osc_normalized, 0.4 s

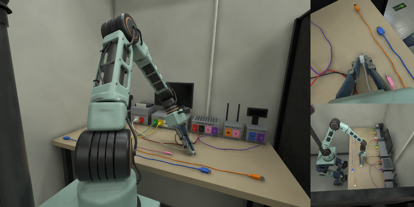R 454 -117 26, -11 -50 -86, -98 21 0, 17. Base. Camera -218 -215 363, 91 37 -19, 38 -92 2

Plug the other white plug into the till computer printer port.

[0.081, 0.094, 0.285, 0.003, -0.001, 0.230, 1.00, 0.000, 0.000, 0.000]
